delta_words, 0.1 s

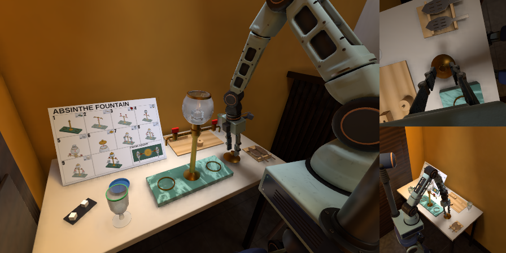R 244 473 702, 19 98 10, 48 0 -88, 42. Base. Camera 535, 3 46 89, 100 -6 0

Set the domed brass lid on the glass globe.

R down 5 tipaway 0
